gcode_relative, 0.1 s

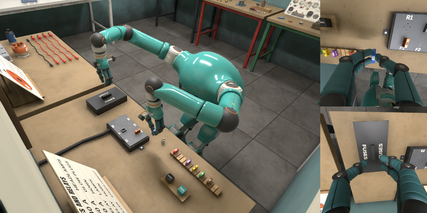R 562 -254 952, -1 8 -100, -17 98 8, 27, tips 0 -23 146, 12 22 147, -12 22 147. L 514 178 927, -1 9 -100, 13 -99 -9, 2, tips 0 10 145, 12 -9 146, -12 -9 146. Base. Camera 906 717 1641, -46 -60 -65, -82 57 6

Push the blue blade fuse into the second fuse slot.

T1 G91 G1 X0.0 Y0.0 Z0.0 A0.0 B0.0 C0.0 S27.4
T2 G91 G1 X6.6 Y-23.7 Z0.0 A0.0 B0.0 C0.0 S0.0
